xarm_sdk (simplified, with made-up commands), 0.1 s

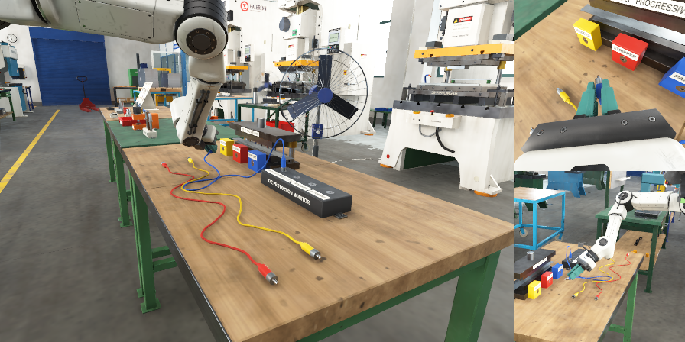R 916 131 67, 70 37 -61, 47 -88 0, 13. Base. Camera 248 -726 295, 70 66 -28, 69 -72 1
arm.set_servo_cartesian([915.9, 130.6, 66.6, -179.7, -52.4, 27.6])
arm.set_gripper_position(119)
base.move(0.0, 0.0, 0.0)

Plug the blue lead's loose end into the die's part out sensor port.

arm.set_servo_cartesian([907.3, 96.0, 62.9, -179.9, -52.4, 13.7])
arm.set_gripper_position(2)
base.move(0.2, 0.0, 0.0)
